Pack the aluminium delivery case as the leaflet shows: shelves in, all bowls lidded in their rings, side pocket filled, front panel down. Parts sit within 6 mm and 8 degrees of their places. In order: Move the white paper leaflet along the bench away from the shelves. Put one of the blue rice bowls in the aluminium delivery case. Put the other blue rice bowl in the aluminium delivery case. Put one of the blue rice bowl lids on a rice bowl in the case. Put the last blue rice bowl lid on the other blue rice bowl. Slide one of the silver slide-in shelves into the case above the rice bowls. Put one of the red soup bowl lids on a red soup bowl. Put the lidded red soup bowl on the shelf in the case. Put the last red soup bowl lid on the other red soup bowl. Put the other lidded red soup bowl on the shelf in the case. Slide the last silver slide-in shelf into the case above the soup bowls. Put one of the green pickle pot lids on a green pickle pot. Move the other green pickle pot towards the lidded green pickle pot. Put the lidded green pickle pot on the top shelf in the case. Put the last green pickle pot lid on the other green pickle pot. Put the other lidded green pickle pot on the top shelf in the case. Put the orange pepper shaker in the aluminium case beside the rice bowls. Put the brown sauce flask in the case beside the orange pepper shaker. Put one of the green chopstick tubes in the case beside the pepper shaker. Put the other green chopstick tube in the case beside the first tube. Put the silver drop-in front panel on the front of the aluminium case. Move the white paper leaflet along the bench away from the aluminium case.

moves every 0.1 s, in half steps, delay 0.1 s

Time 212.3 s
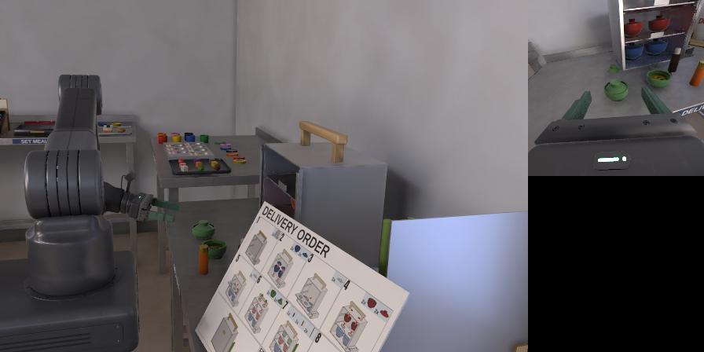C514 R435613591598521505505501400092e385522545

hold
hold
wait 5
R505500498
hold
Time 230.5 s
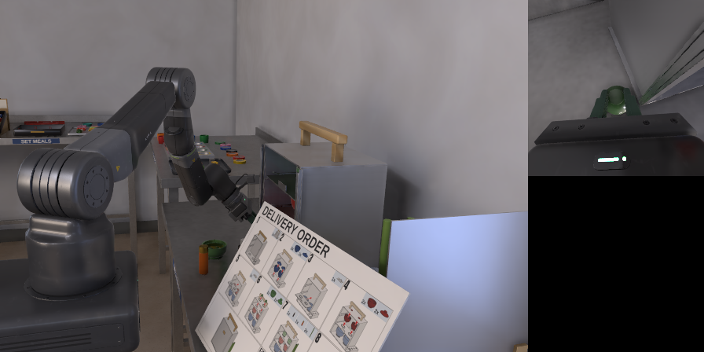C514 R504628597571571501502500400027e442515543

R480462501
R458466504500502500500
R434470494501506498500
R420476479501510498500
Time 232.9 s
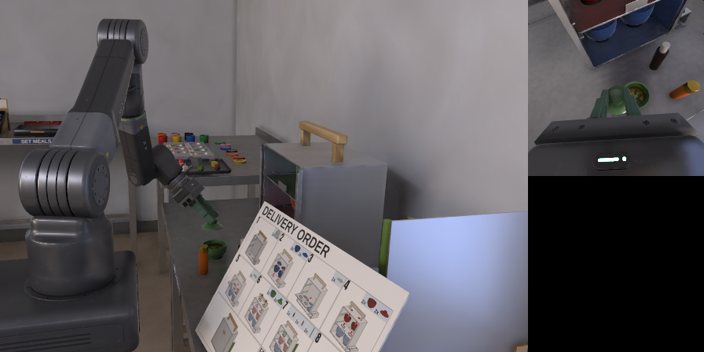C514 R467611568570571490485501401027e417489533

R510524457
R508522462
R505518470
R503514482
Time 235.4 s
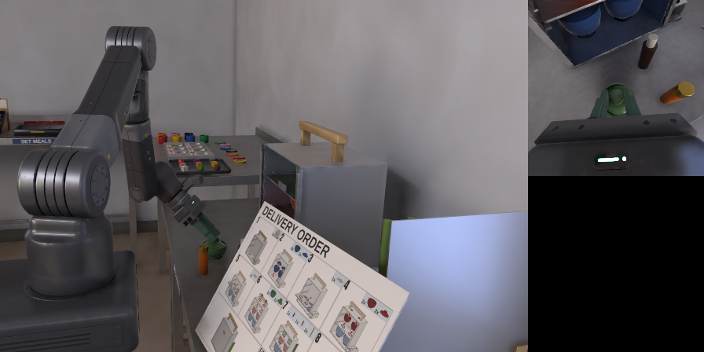C514 R469620558570570490485501401027e421493536

hold
R501492498
R499480502
R496472516
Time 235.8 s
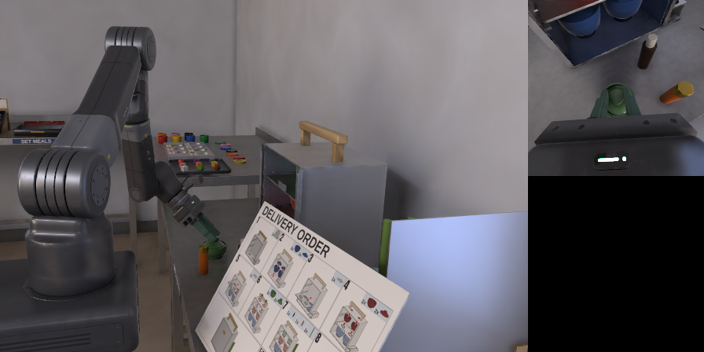C514 R469619558570570490485500401027e420492535

R493472529
R494476534
R494476534
R493476536
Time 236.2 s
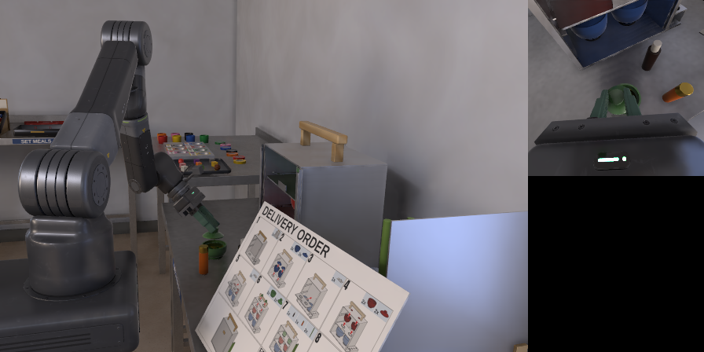C514 R468614563570571489485500401027e418489534

R493476536
R494480532
R497482525
R497490514
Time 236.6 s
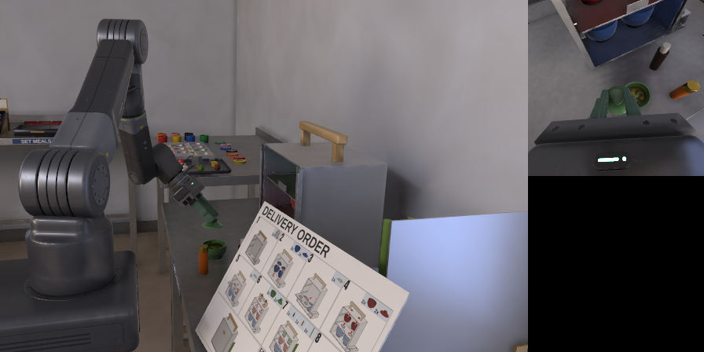C514 R466609571570571489485499401027e416489533

R499496504
hold
hold
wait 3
R503506486
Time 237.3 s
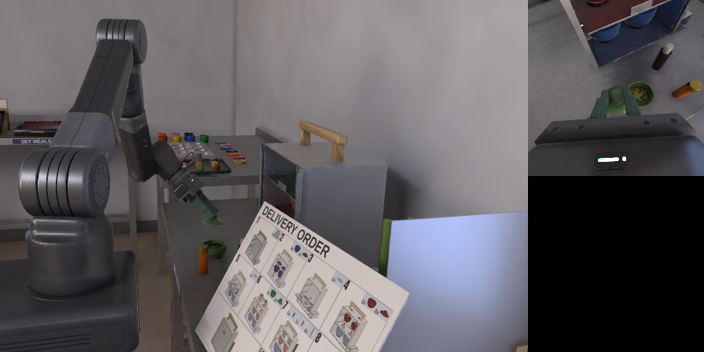C514 R466608573570571489485500401027e416489533

R504514472
R506520462
R507522458
R508524456
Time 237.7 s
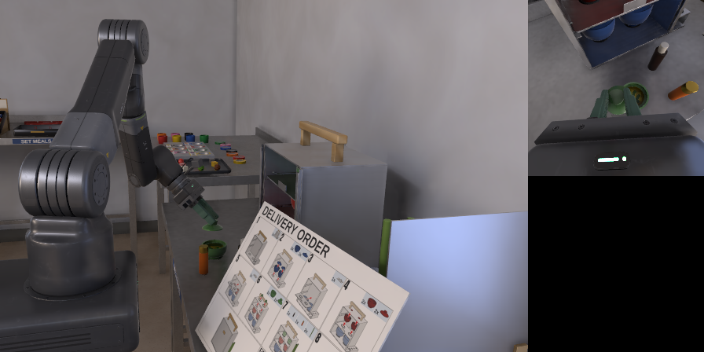C514 R467612567570571489485500401027e417489533

R508524456
R506522462
R505518470
R503514482
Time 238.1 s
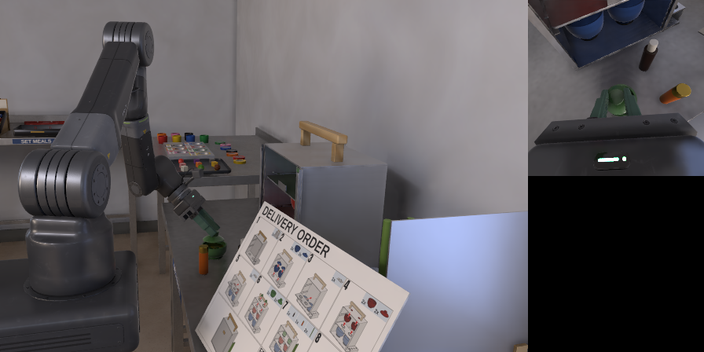C514 R469617559570571489485500401027e420490534

R501514492
R501514498
R500512500
hold
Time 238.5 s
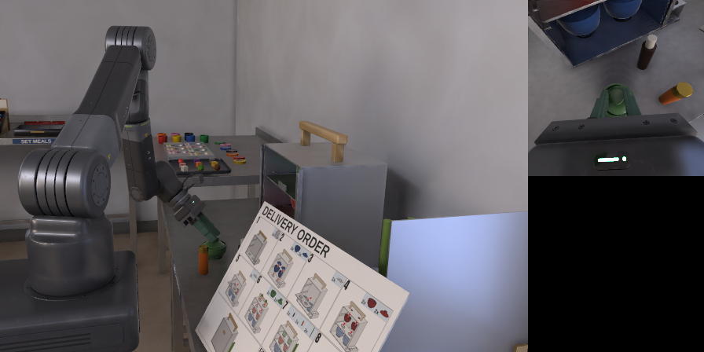C514 R469620557570570489485499401027e421492535

R501506498
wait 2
R503506499
hold
R502506501
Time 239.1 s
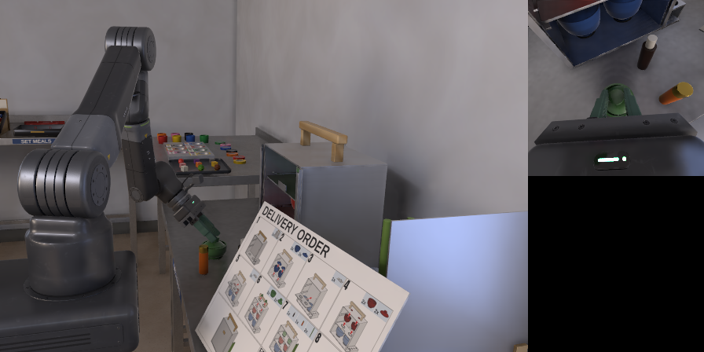C514 R469620558570570489485500401027e420493536

R500506500
R496506499
R496506494499500502500
R499506491
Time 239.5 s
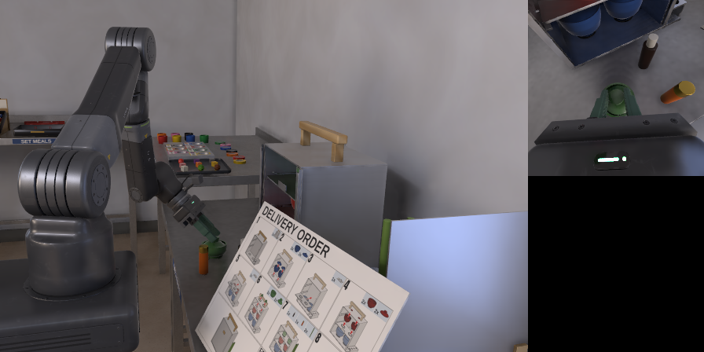C514 R469620558571570490485501401027e420493536

R501506492
R505506493
R506506496
R503506497
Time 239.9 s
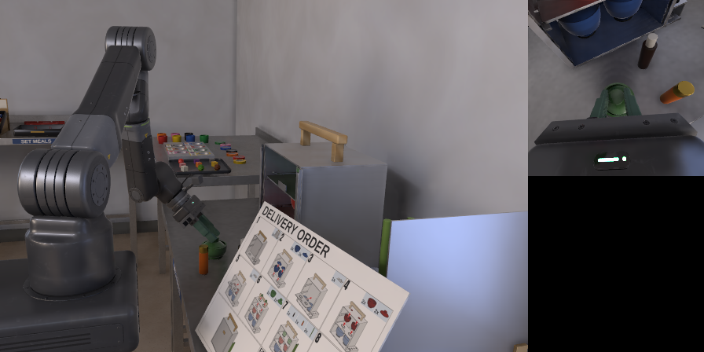C514 R469620558570570491485501401027e421492536

R501506496
R500506496
hold
hold
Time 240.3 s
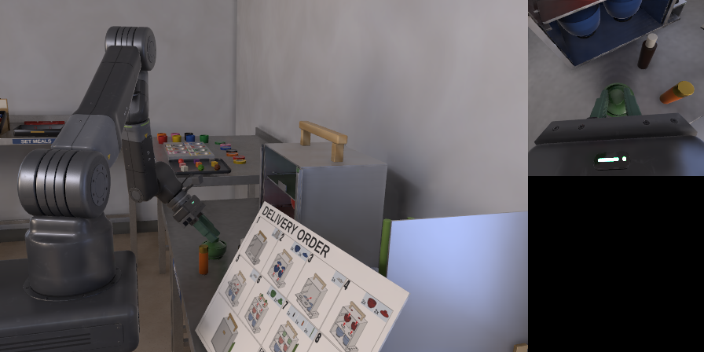C514 R469620558571570490485501401027e420493536

R501498496
R501492496
R502490501
R499490502
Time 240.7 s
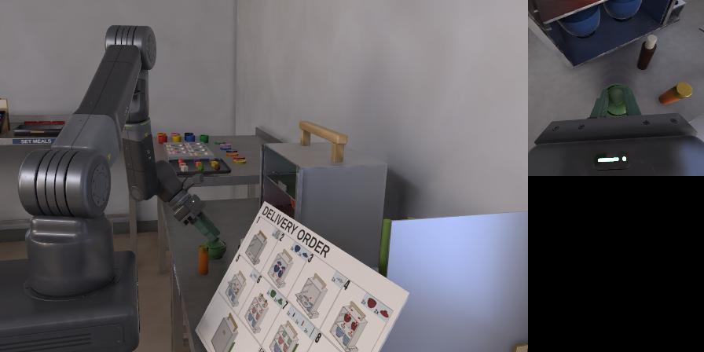C514 R469619557570571489485500401027e421492535

R499498502
R500504500
R500508500
R501510498
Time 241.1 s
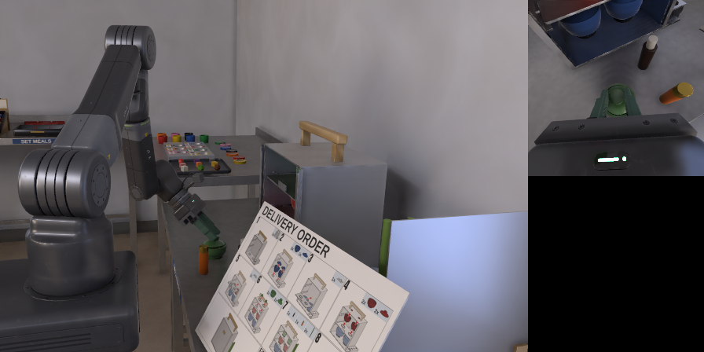C514 R469619558570571489485500401027e420492535

hold
hold
hold
R501500498500500500500
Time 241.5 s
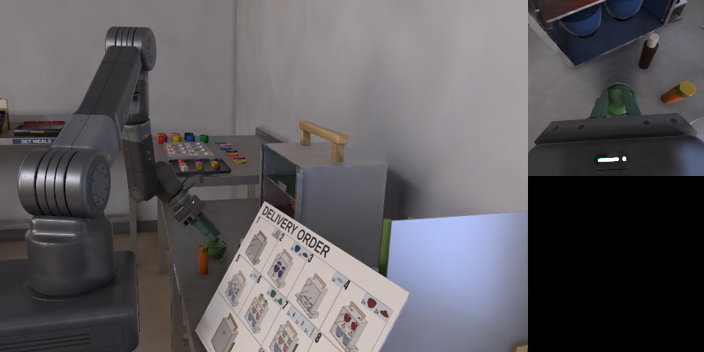C514 R469620558570570490485501401027e420493536

hold
hold
hold
R501500498500500500513
hold
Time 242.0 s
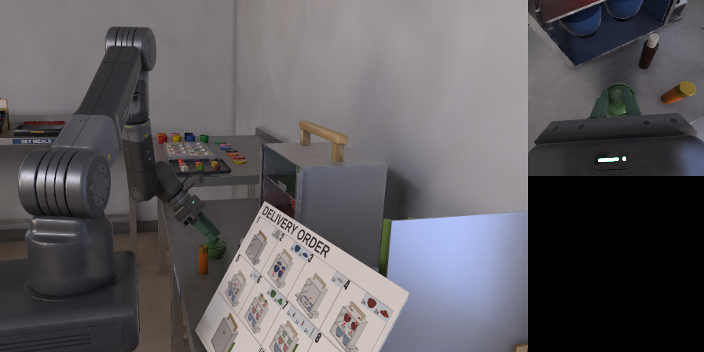C514 R469620558570570490485501401027e420493536

hold
hold
hold
hold
R492486499499500502540
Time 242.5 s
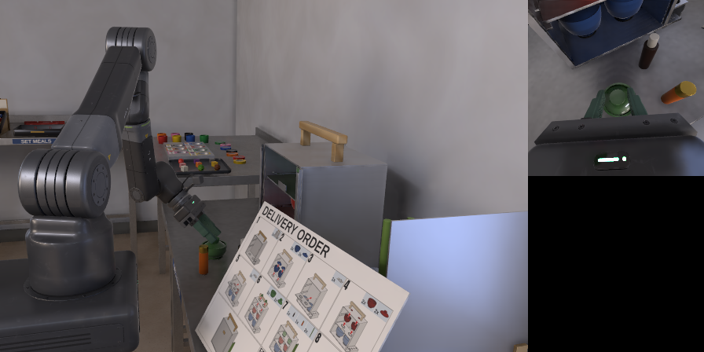C514 R469620558570570490485501401040e421493536

R481472499500500500540
R474470496501494492530
R469476493501486481500
R462486488501478468500
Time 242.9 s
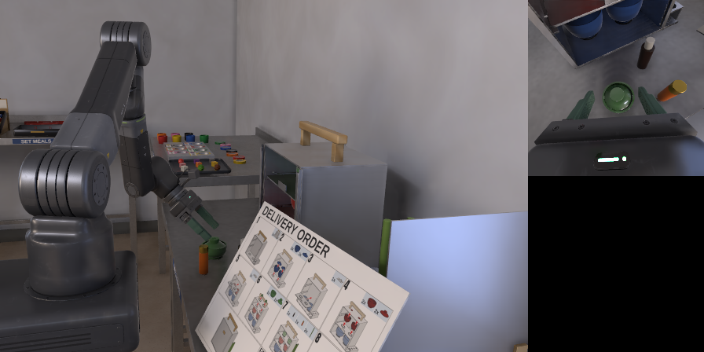C514 R466616558572569491487501401080e417490534

R455494483502472460500
R455498483503472458500
R459500485503474463500
R463500486503476465500
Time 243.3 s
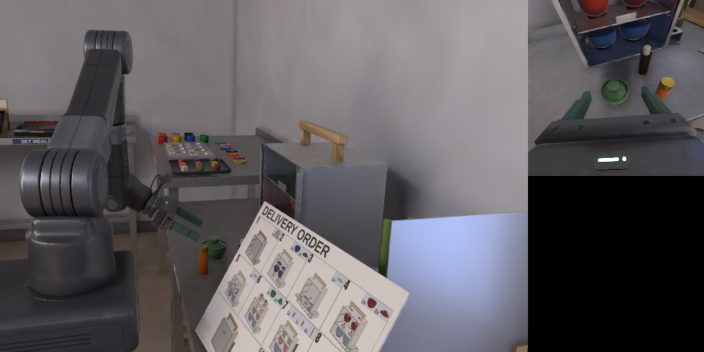C514 R456614555588547507506503400091e405497538

R463498484502476467500
R471498487502482473500
R480500490501488481500
R491500495
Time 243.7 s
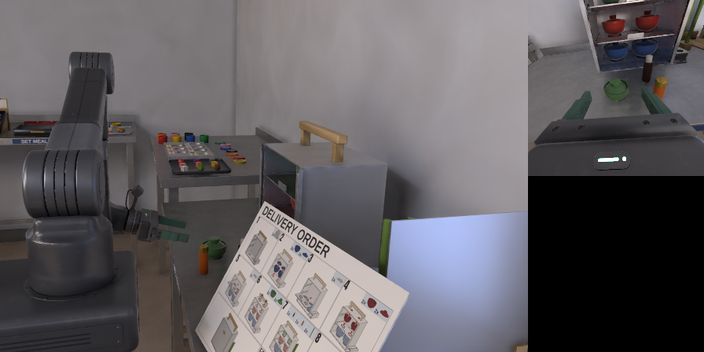C514 R449613553594525523524501403091e394509542

R499498497501498498500
hold
hold
hold
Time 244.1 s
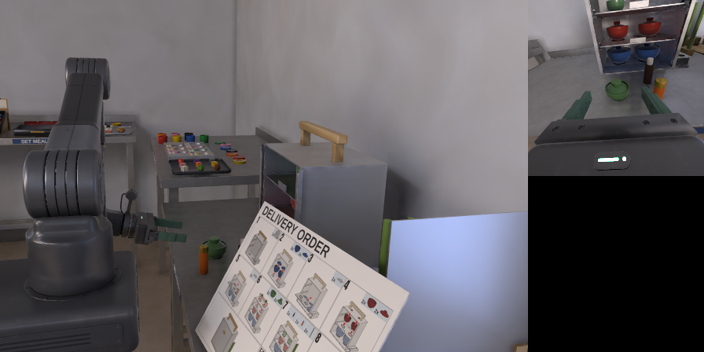C514 R447613552594521526527500404091e392511543

R501500498
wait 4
R503500497
hold
hold
hold
R518510503
R536520507
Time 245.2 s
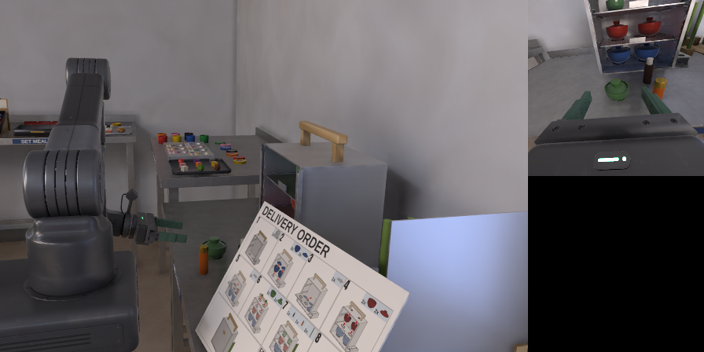C514 R447614552594521526527500404091e392511543

R547528511
R549530512
R551530511
R550530510
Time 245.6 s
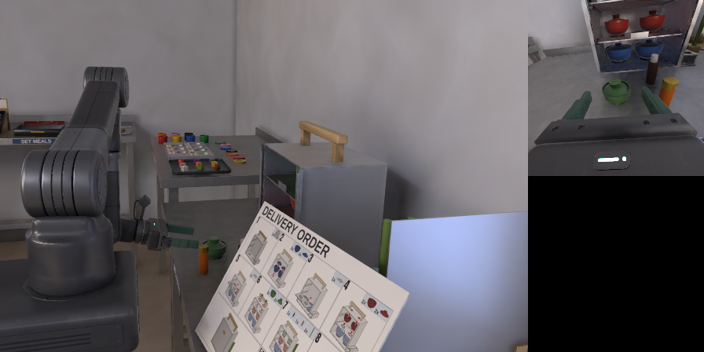C514 R456619554594521526526500404091e403517547

R545524511
R539518510
R531512507
R524508505
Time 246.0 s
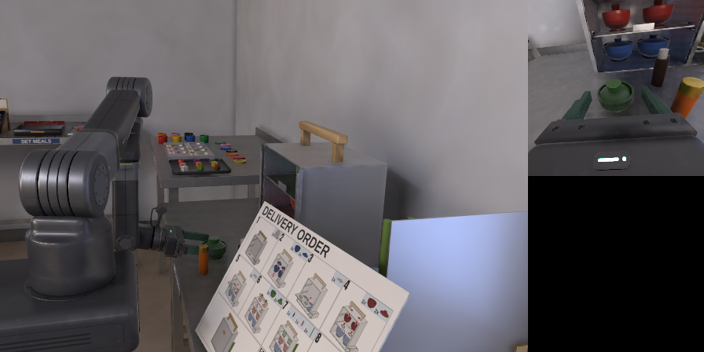C514 R466625557594521526526500404091e416523549

R513504500
hold
hold
hold
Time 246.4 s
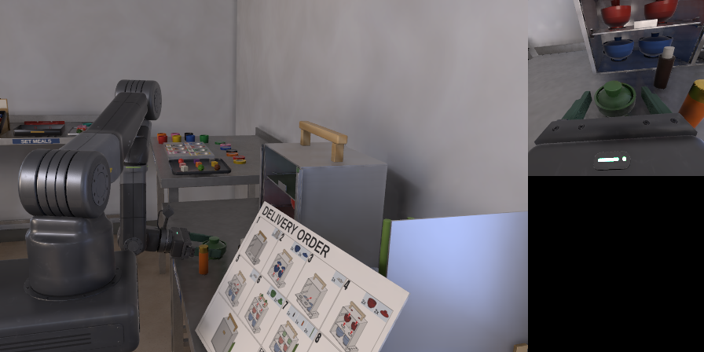C514 R469626558594521526527500404091e420524550

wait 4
R498498499500500500460
R498498499500500500460
R501500498501500498460
R501500498
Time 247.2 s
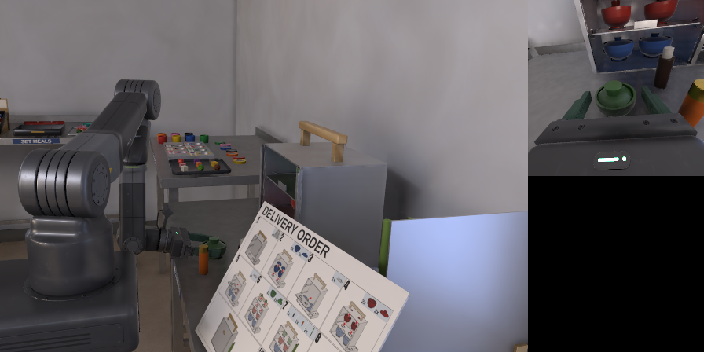C514 R469626558594521526527500404090e420524549

R501498498500500500460
R501498498500500500490
R501498498500500500490
R500498500500500500490
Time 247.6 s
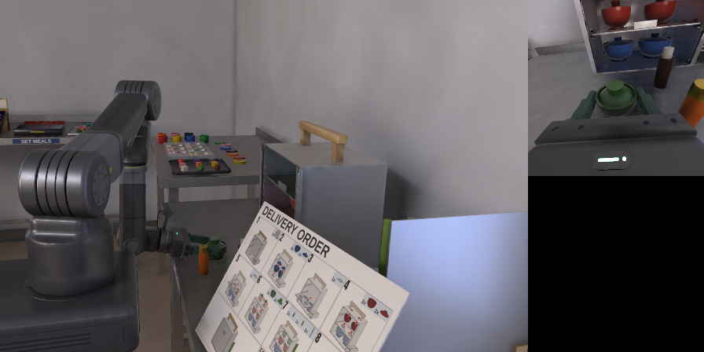C514 R469626558594520526527500404071e420524550

hold
hold
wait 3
R500482496
R504460495
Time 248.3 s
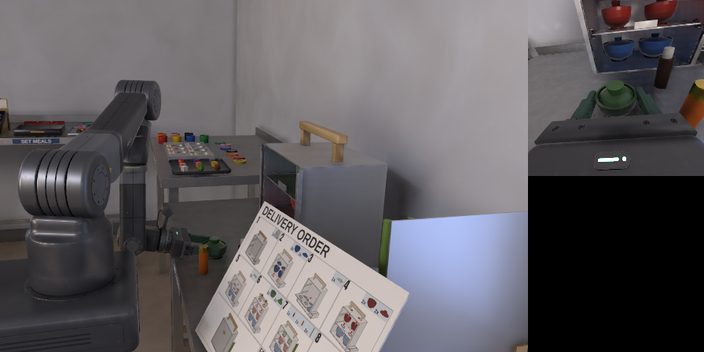C514 R469626558594521526527500404071e420524550

R518440487
R532428478500502500500
R541420466
R546418457501504498500
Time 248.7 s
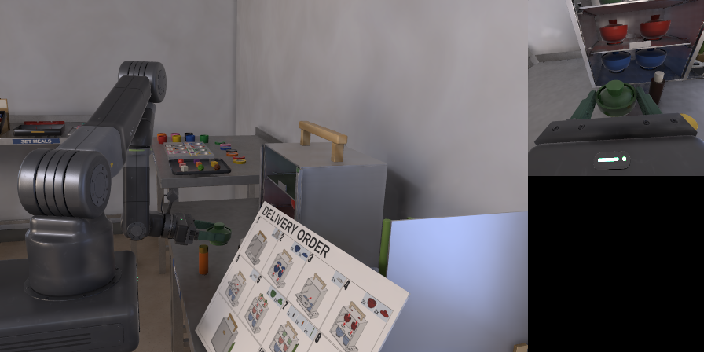C514 R474612555594521526526500403071e424512545

R548418452501504498500
R548420447500504500500
R549424444500504500500
R550426442501506498500
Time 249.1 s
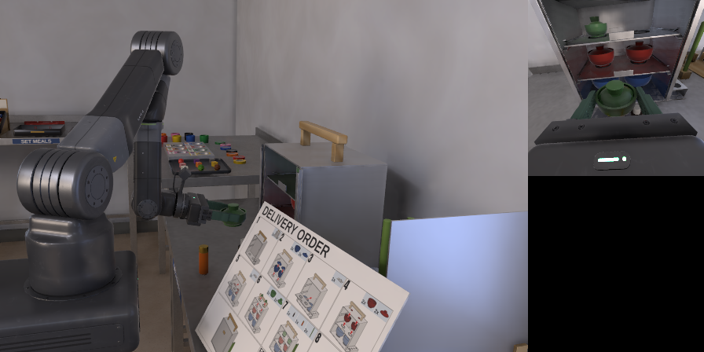C514 R484595544595521523524500403071e436495535

R550426442501506498500
R551428444
R549430448500504500500
R544432452
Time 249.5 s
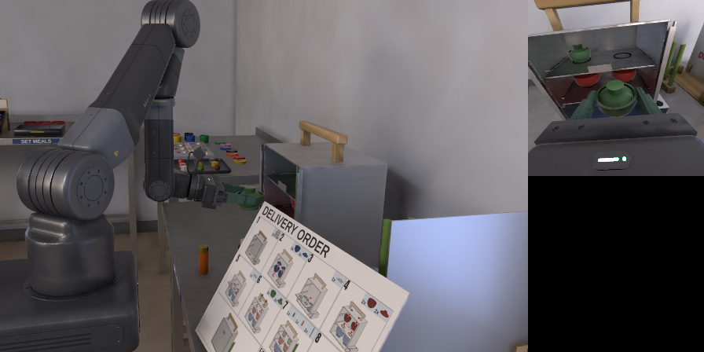C514 R496580532596521520520500402071e447479519

R533446463501504498500
R522462474
R509480488
R502492494500500500500
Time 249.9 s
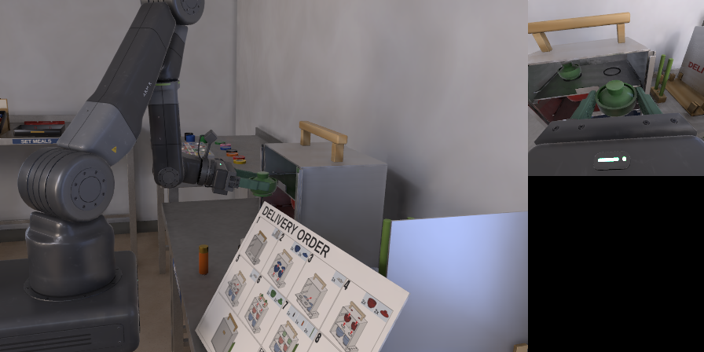C514 R502569525596520518518500402071e451468504

hold
hold
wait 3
R518500504
R537500510
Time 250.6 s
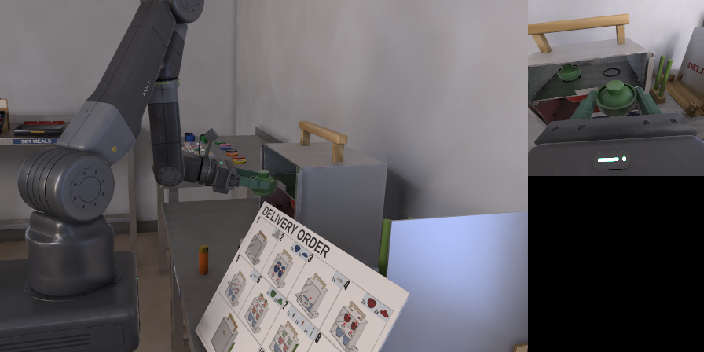C514 R502569525596521518518500402071e451467502

R553502513
R557502513
R559500514
R556498515
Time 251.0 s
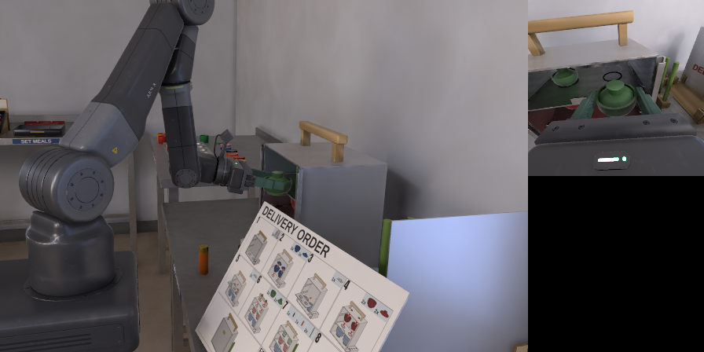C514 R513570528596521518518500402071e457469500

R556498515
R557500513
R557500513
R557498513
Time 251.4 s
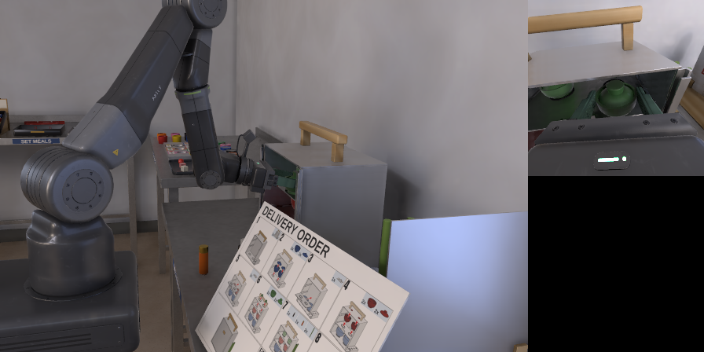C514 R526570532596521518518500402071e464470497

R556498515
R556498515
R549498512
R540498508
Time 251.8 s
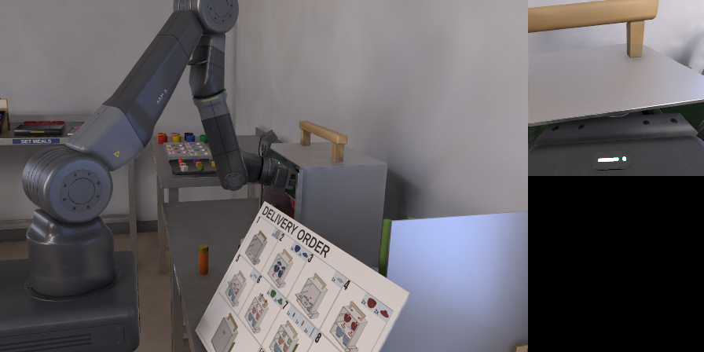C514 R539571536596521518518500402071e469473496

R522502504
R506506500
R499504497
R499500497
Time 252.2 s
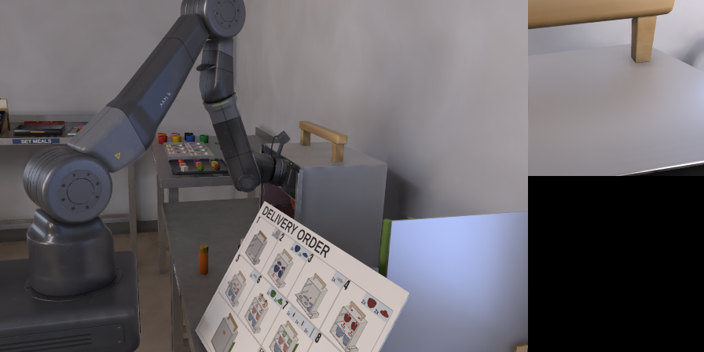C514 R545572537596521518518500402071e472475495

hold
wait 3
R496496499
hold
hold
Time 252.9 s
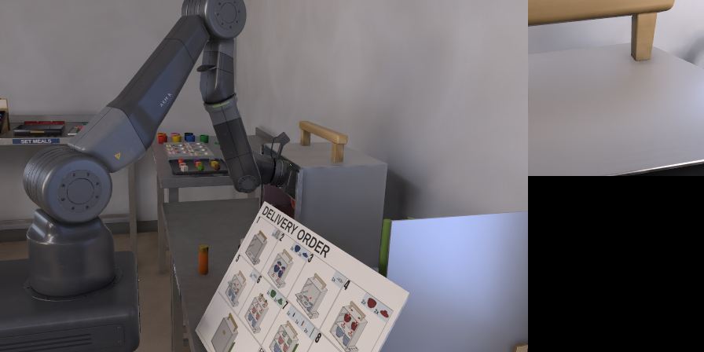C514 R545572537596521518518500402071e472475495

hold
R499498497500500500512
hold
hold
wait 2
